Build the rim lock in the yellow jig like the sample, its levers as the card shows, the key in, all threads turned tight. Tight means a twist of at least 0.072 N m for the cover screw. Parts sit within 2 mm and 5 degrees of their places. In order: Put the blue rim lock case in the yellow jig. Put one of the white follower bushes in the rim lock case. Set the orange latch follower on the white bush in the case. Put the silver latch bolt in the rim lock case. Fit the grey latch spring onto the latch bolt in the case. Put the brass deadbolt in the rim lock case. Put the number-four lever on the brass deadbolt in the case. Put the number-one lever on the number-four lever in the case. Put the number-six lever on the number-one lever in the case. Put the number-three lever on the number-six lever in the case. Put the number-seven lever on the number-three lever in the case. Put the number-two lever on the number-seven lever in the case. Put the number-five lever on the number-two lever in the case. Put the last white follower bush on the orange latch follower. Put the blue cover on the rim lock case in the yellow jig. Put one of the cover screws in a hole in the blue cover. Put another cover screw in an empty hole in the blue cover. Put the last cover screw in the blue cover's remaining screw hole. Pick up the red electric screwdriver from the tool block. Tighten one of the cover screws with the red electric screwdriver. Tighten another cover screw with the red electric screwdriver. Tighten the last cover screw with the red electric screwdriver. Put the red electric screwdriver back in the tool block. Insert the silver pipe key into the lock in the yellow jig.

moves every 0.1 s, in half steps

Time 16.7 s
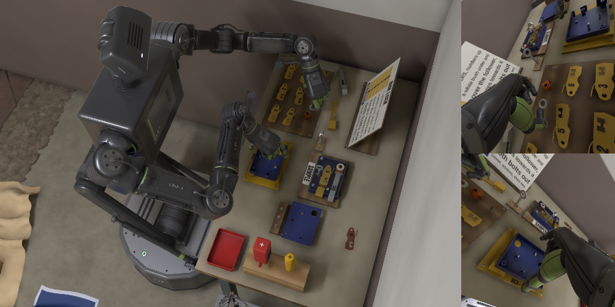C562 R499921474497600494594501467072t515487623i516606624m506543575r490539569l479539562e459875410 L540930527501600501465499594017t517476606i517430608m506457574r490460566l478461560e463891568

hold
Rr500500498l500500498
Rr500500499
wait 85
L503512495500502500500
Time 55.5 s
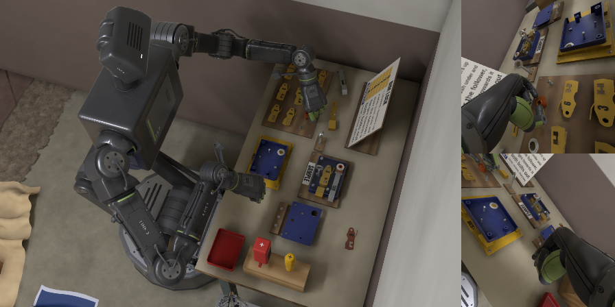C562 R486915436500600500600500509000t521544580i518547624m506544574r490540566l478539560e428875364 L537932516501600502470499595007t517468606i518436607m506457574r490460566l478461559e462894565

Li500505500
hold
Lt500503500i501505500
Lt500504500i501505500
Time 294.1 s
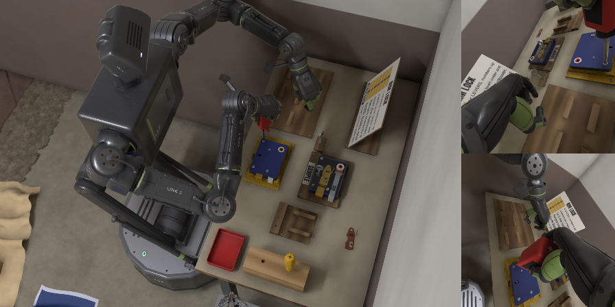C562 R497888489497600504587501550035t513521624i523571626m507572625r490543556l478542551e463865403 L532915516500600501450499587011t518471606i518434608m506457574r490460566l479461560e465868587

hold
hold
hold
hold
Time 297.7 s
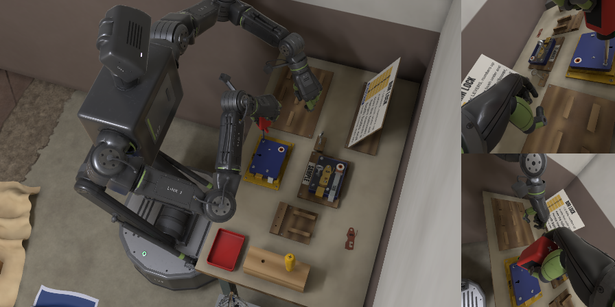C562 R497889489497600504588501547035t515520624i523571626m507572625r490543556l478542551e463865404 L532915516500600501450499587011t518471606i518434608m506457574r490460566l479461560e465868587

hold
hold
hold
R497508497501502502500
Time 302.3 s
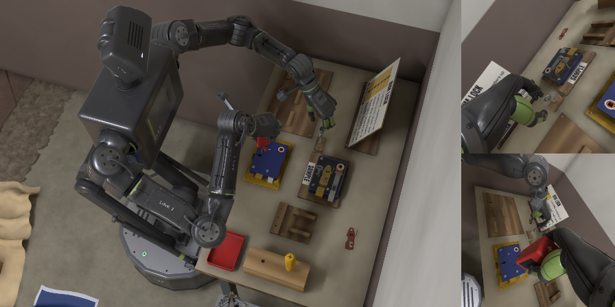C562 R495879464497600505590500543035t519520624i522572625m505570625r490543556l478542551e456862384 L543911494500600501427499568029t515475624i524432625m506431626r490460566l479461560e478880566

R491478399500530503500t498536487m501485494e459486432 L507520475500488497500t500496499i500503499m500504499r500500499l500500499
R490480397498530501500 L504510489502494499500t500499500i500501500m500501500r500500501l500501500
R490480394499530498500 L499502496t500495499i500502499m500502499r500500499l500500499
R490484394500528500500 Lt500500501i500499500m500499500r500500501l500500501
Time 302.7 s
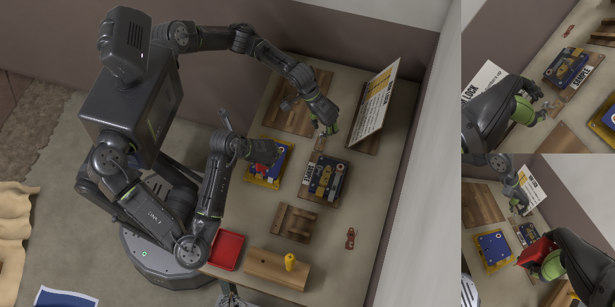C562 R494875444498600505597501524035t515521624i523571625m507571625r490543556l478542551e446859369 L545914490500600501423499564025t515474624i524434625m506434625r490460566l479461559e479882562

R490488394498528501500t502535488i499481495m499483494
R491490396498530501500
R493492395500530500500
R491494396500530500500
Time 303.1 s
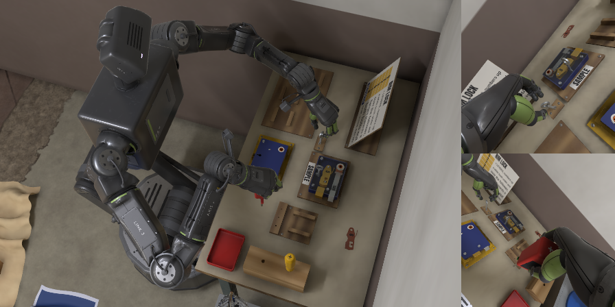C562 R493873418499600506600501499035t514521624i524571625m507572625r490543556l478542551e432858357 L545914490500600501423499564026t515474625i524433625m506433625r490460567l479461560e479882562

R490496394500530500500 Lt500500499
R489500396500530500500e430486466
R490502397497528500500e434482470
R492504409497526500500
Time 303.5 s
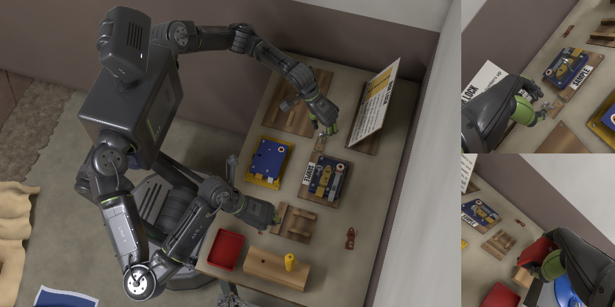C562 R492874395500600506597501477035t514521624i524571625m507572626r490543556l478542551e416855349 L545914490501600501423499564025t515474624i524433625m506433625r490460567l479461560e479882562

R493506419500524500500
R494506439500518500500
R494504460499512498500
R497498481t504535488
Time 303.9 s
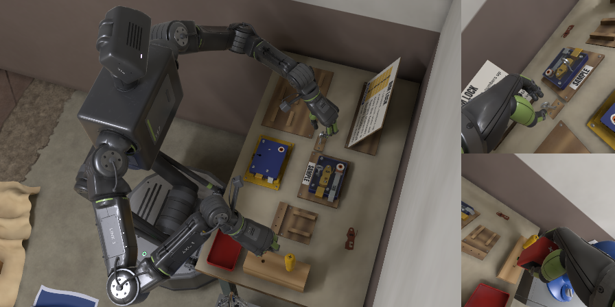C562 R491876381501600506593501463035t514521624i524571625m507572626r490543556l478542551e408853347 L545914490500600502423499564026t515474624i524433625m506433625r490460567l479461560e479882562

R498496494
hold
hold
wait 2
R498496504 L497498503
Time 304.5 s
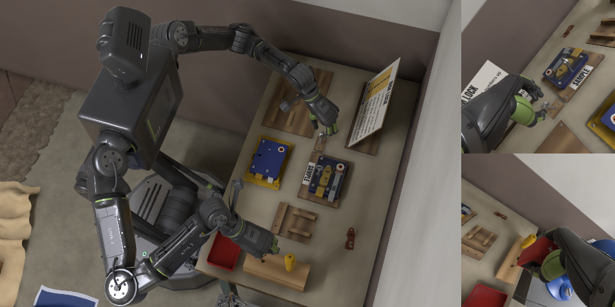C562 R491876380502600505593501463035t514521624i524571625m507572626r490543556l478542551e407853346 L545914490500600502423499564026t515474624i524433625m506433625r490460567l479461560e479882562

L498498504
R498494504
Rt505535488m499482493
R498496501
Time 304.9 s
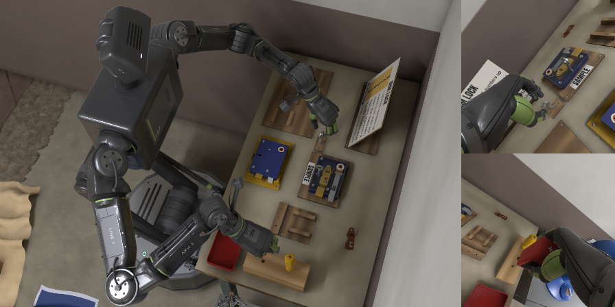C562 R491876381502600505593501463035t514521624i524571625m507572625r490543556l478542551e408853347 L545914490500600502423499564026t515474624i524433625m506433625r490460567l479461560e479882563

hold
R498498501497500500500
R500498506494500500500
R501500507494500500500
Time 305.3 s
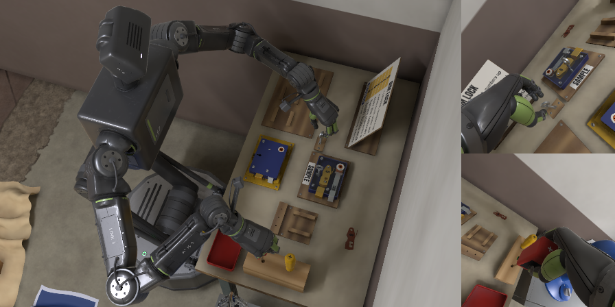C562 R492876381502600503593500463035t515521624i524571625m507572625r490543556l478542551e408854347 L545914490500600502423499564026t515474624i524433625m506433625r490460567l479461560e479882563

R500502503
R498504501
R498506501
R498508501
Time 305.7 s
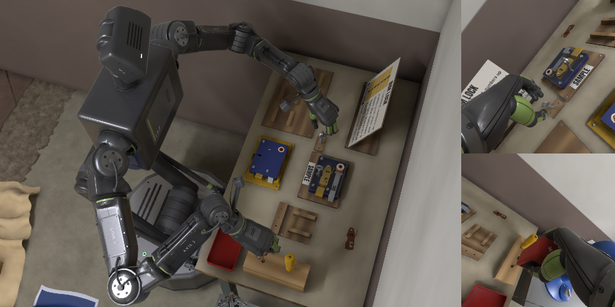C562 R492878381502600502593499463035t515521624i524571625m507571625r490543556l478542551e409854347 L545914490500600502423499564026t515474624i524433625m506433625r490460567l479461560e479882563

R498510501
R497512500
R496518501
R497526503
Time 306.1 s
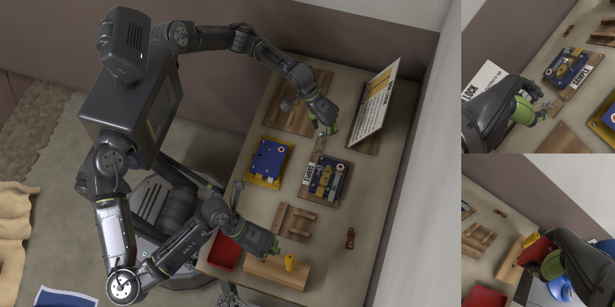C562 R492882381502600502593499463035t515521624i524571625m507571625r490543556l478542551e407856347 L545914490500600502423499564026t515474624i524433625m506433625r490460567l479461560e479882563

R498532501
R497536500
R497534500
R498530501
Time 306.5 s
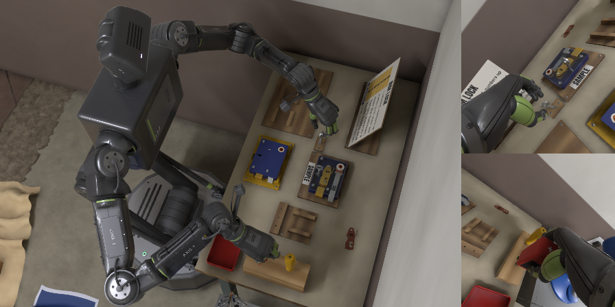C562 R492890381502600502593499463035t516521624i524571625m507571625r490543556l478542551e405859348 L545914490500600502423499564026t515474624i524433625m506433625r490460567l479461560e479882563

R498522501
R498514501
R498508501
R498502501
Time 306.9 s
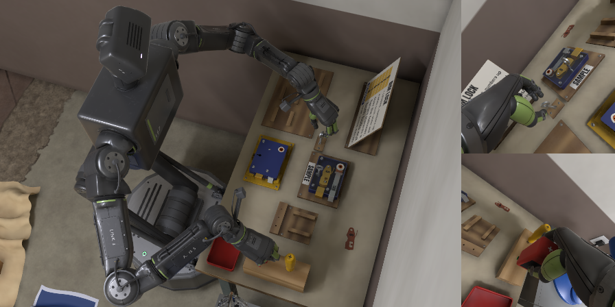C562 R492895381502600502593499463035t516521624i524571625m507571625r490543556l478542551e404860348 L545914490500600502423499564026t515474624i524433625m506433625r490460567l479461560e479882563

hold
hold
R496498501t502527492i498486496m499487495
Rt500510499i499495499m500495499
R498496501t500499500i500501500m500501500
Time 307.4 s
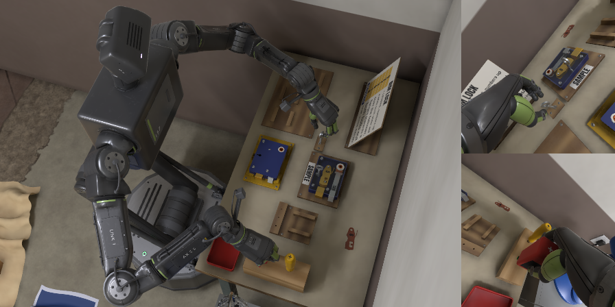C562 R492895381502600502593499463036t515520624i523571625m507572625r490543556l478542551e404860348 L545914490500600502423499564026t515474624i524433625m506433625r490460567l479461560e479882563

Rt500497500i500503500m500503500
Rt500496499i500505500m500505500
Rt500488499i500514499m500514499r500498503l501498502
Rt500491500i500510500m500510500r500499503l500499502
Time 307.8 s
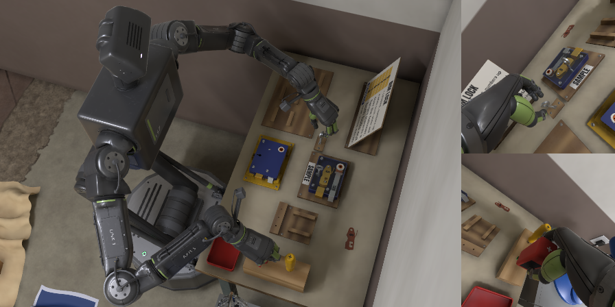C562 R492895381502600502593499463049t515514624i523578625m507578626r490543557l478541551e404860348 L545914490501600502423499564026t515474624i524433625m506433625r490460567l479461560e479882563

Rt500495500r500498506l501498506
Rr500499503l500499503
Rt500501500m500499500l501498504
R498496501r500500502l501499503 L498500501
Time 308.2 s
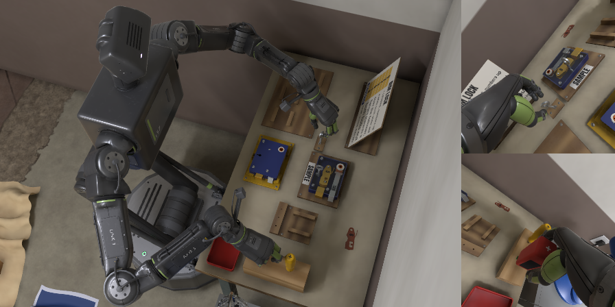C562 R492895381502600502593499463060t515509624i523584625m507585625r490541562l478539556e404860348 L545914490500600502423499564026t515474624i524433625m506433625r490460567l479461560e479882563

R498482501t500501500 L500510500
R498464501r500500502 L500522497499500498500
R498446501r500500502l500500501 L499524498
R498432501e517472493 L498520501
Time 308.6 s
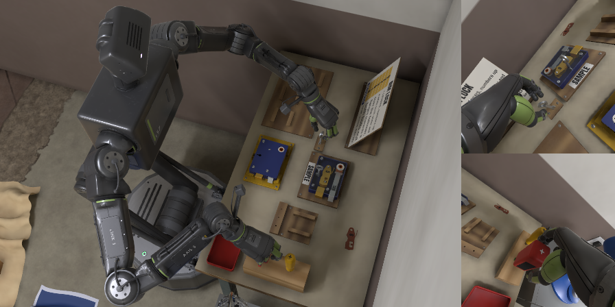C562 R492888381502600502593499463059t515510624i523584625m507584625r490541564l479538559e406858348 L545918490501600501423500564026t515474624i524433625m506433625r490460567l479461560e478883562

R497426503l500501501 L498510501
R497426503r500499501 L498502501
R498436501
R500448500
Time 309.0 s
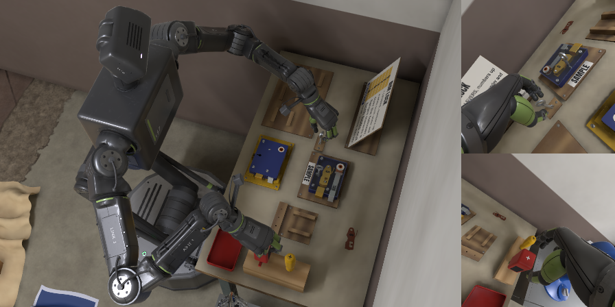C562 R492873381502600502593499463059t515510624i523584625m507584625r490540566l479539560e410852347 L545920490501600501424500564026t515474624i524433625m506433625r490460567l479461560e477884562

R498462501
R498474501
R497486500
hold
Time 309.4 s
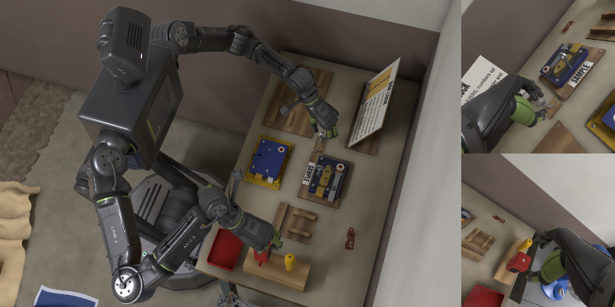C562 R492867381502600502593499463059t515510624i523584625m507584625r490540566l479539560e412850347 L545920490501600501423500564026t515474624i524433625m506433625r490460567l479461560e477884562

hold
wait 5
Lt500496500i500503500m500504500
hold
Li500504500m500504500
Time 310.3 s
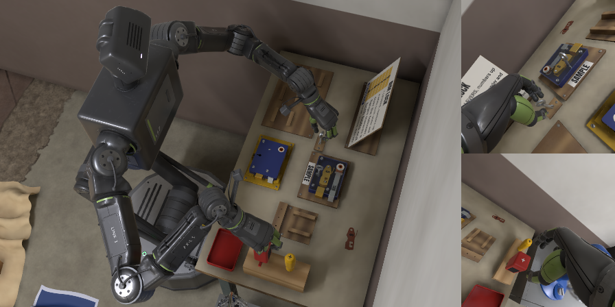C562 R492867381502600502593499463059t515510624i523584625m507584625r490540566l479539560e412850347 L545920490501600501423500564022t515472624i524434625m506435625r490460567l479461560e477884562

Lt500497500i500504500m500505500
Lt500497500
Li500504500m500505500
Lt500497500i500504500m500505500
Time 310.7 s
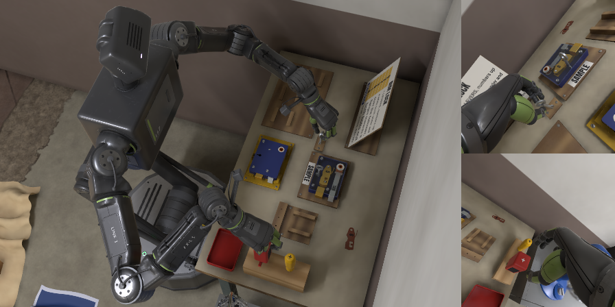C562 R492867381502600502593499463059t515510624i523584625m507584625r490540566l479539560e412850347 L545920490501600501423500564013t515468624i524439625m506441625r490460567l479461560e477884562

Lt500497500i500504500m500505500
Lt500497500i500504500m500505500
Lt500497500i500504500m500505500
Lt499497500i500504500m500504500
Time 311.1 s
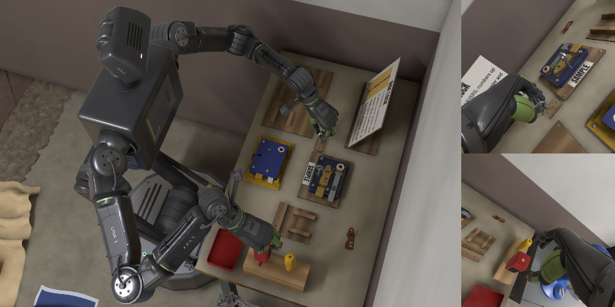C562 R492867381502600502593499463059t515510624i523584625m507584625r490540566l479539560e412850347 L545920490501600501423500564004t516465624i524444625m506447625r490460567l479461560e477884562

Lt499497500i500504500
Lt500501500m500501500
Lt501497499i499501499m500502499r500500499l500500499
Lt501492497i499502498m499504497r500500497l500500497
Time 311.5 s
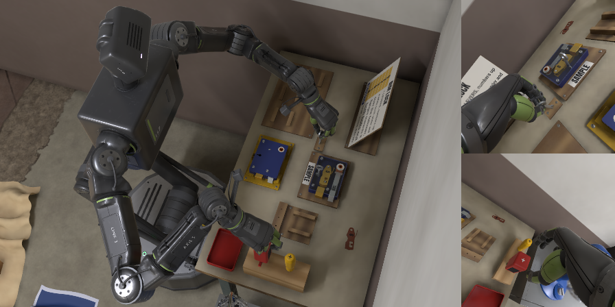C562 R492867381502600502593499463059t515510624i523584625m507584625r490540566l479539560e412850347 L545920490501600501423500564001t515464624i524447625m507449626r490460566l479461560e477884562

Lt501489497i499504498m499505497l501500497
L498492501t500491497r500500497
L498480501r500500497l501499497
L496472501t500493498i499505498m500505498r500500497
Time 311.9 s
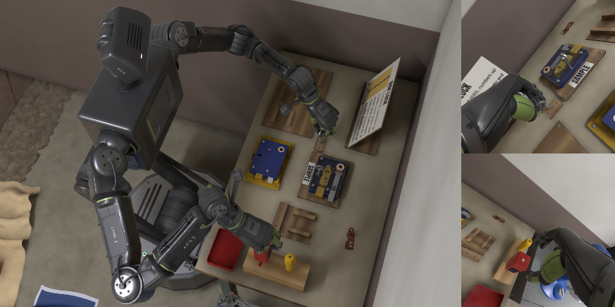C562 R492867381502600502593499463059t515510624i523584625m507584625r490540566l479539560e412850347 L545918490501600501423500564000t516461623i524447625m506449625r490460563l479461556e478884562

L492472499498504501500r500500497
L479474497497514500500r500500497l500500498
L465474493496526498500i499503499m499505497l500500498
L454474490493532498500t500493497r500499497l500500498
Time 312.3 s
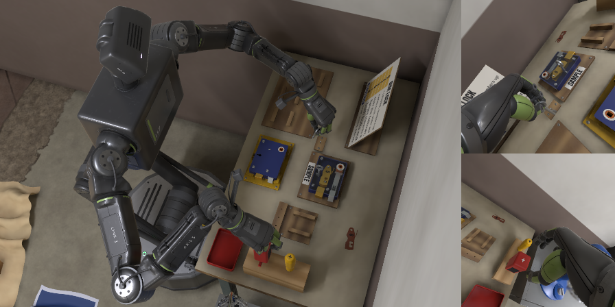C562 R492867381502600502593499463059t515510624i523584625m507584625r490540566l479539560e412850347 L541913489502600499431502572000t516460623i524448624m506450625r490460559l479460553e478882565

L450476491492534499500l500499498
L448480489494536500500m500505498
L448482489494536500500t500493498r499499499
L447484491492536499500
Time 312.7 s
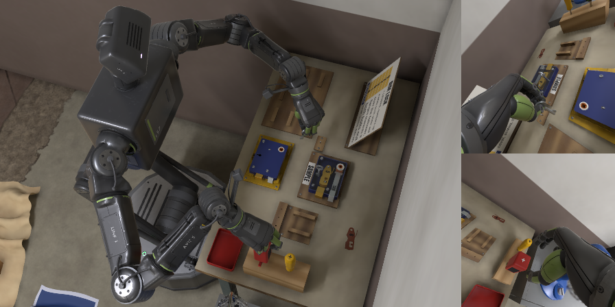C562 R492867381502600502593499463059t515510624i523584625m507584625r490540566l479539560e412850347 L530908486501600494453506588000t515460623i523449624m506450625r490459557l479459552e476879570

L447486491492534499500
R498498501 L447488488493534498500r500499499l500499499
L447490488494536500500
L445494489494536500500
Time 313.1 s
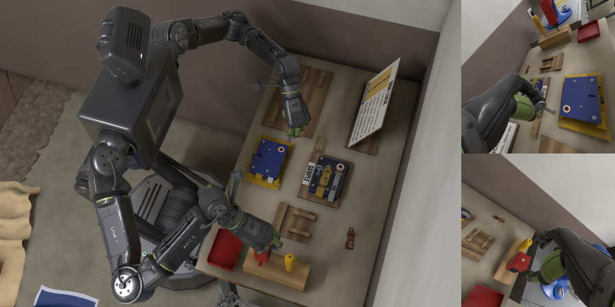C562 R492867381502600502593499463059t515510624i523584625m507584625r490540566l479539560e412850347 L518906483500599488478511597000t515460623i523449624m506450625r490458556l478458551e474878573

L445496489492534499500
L447498488492534499500
L447500488494536500500
L445504489494536500500
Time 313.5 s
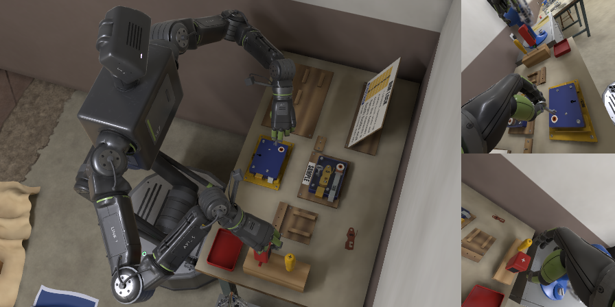C562 R492867381502600502593499463059t515510624i523584625m507584625r490540566l479539560e412851347 L508906480498599484501516599000t515460623i523449624m506450625r490458556l478458551e473879573

L447506488493534498500
L450510488493534498500
L453514488494532500500
L465518493496524501500t499492497r500499500
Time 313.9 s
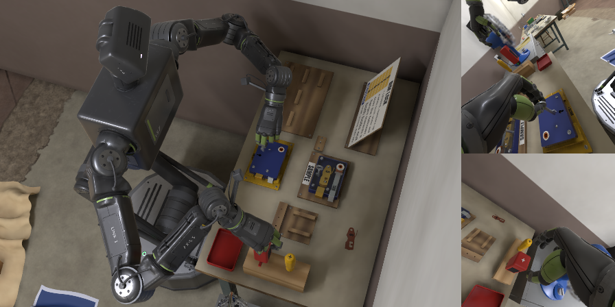C562 R492867381502600502593499463059t515510624i523584625m507584625r490540566l479539560e412851347 L496909477493598480530521593000t515460623i523449624m506450625r490458556l478458551e472881571

L482522497
L493518501500504500500
hold
L498500501
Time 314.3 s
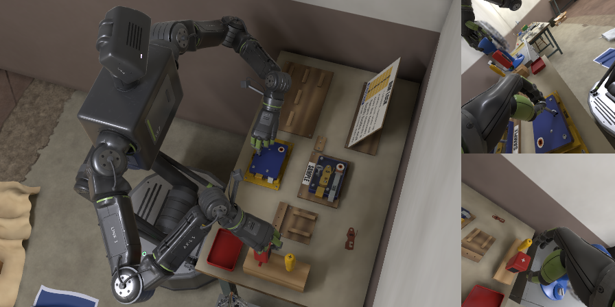C562 R492867381502600502593499463059t515510624i523584625m507584625r490540566l479539560e412851347 L493912476492598480536522591000t515460623i523449624m506450625r490457556l478458551e472883570

hold
hold
L498500501499502498500
L498502501500506497500
L497504500502506496500
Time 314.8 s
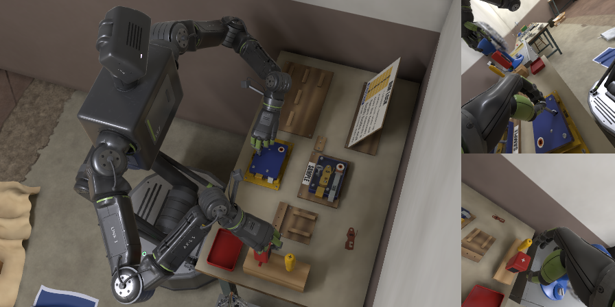C562 R492867381502600502593499463059t515510624i523584625m507584625r490540566l479539560e412851347 L493913476492598480537522590000t515460623i523449624m506450625r490457556l478458551e472883570

hold
L498502501i500502500m499506497
L498502501
L498506501
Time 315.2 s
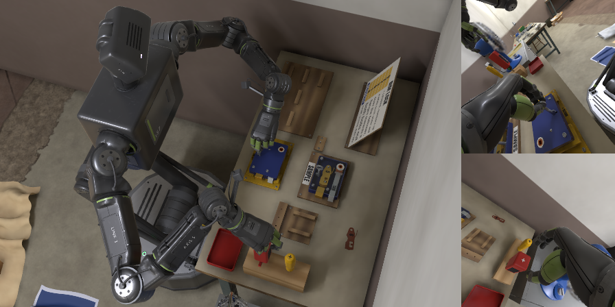C562 R492867381502600502593499463059t515510624i523584625m507584625r490540566l479539560e412851347 L493914476493598481539520590000t515460623i524448625m506450625r490457556l478458551e472883570

L498508501
L498508501
L497508500
L497508500
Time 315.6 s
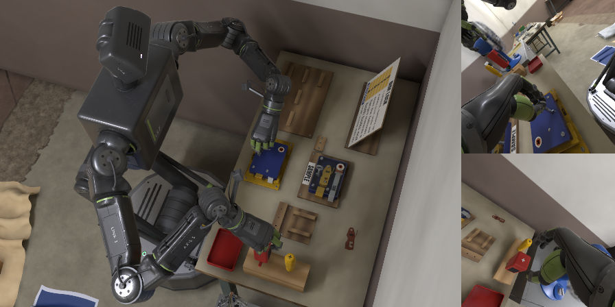C562 R492867381502600502593499463059t515510624i523584625m507584625r490540566l479539560e412851347 L493916476493598481539520590000t515460623i524448625m506450625r490457556l478458551e471884569

L498508501
L498508501
L498508501
L500506500
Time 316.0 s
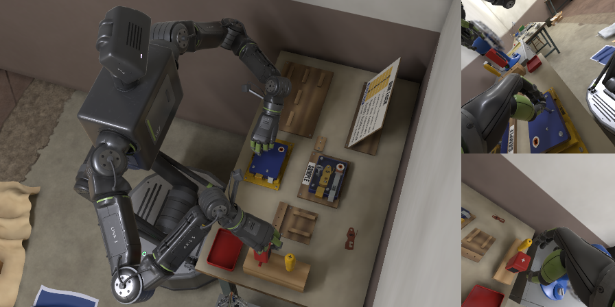C562 R492867381502600502593499463059t515510624i523584625m507584625r490540566l479539560e412851347 L493918476493598481539520590000t515460623i524448625m506450625r490457556l478458551e471884569

hold
L498498501
hold
hold
Lt499496499m500503499
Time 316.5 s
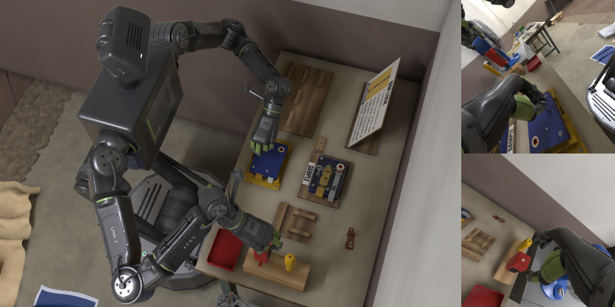C562 R492867381502600502593499463059t515510624i523584625m507584625r490540566l479539560e412851347 L493919476493598481539520590000t515460623i524448625m506450625r490457556l478458551e470885569

Lt501500500i500501500m500501500
Lt500502500i500498500m500498500
Lt500504500i500495500m500496500
Lt500511500i501488500m500485499r500501502l500501501
Lt500517500i500485500m500482500r500500504l501503503
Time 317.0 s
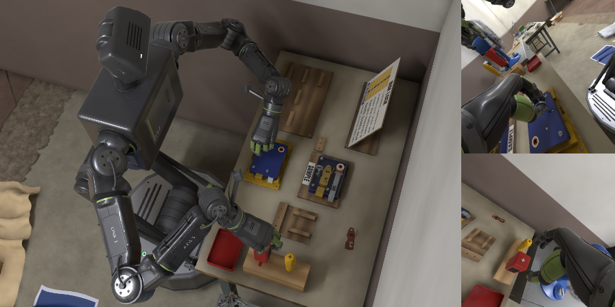C562 R492867381502600502593499463059t515510624i523584625m507584625r490540566l479539560e412851347 L493919476493598481539520590005t515464623i524444625m506445625r490457556l478458551e470885569

Lt500511501i500487500r500501504l500501504
Lr500503504l500501503
Lr500503504l500501506
Lr500501505
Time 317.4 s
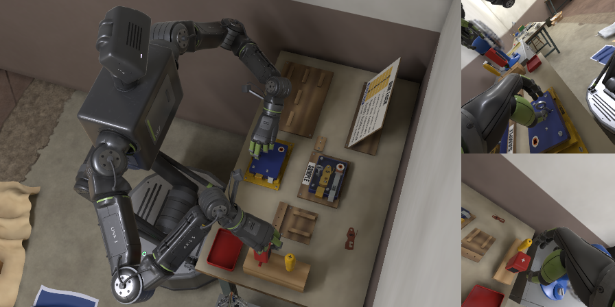C562 R492867381502600502593499463059t515510624i523584625m507584625r490540566l479539560e412851347 L493919476493598481539520590030t515476624i524431625m506431625r490460562l478460556e470885569

L498488501
L498472501r500500502
L501458504r500500501
L503448513
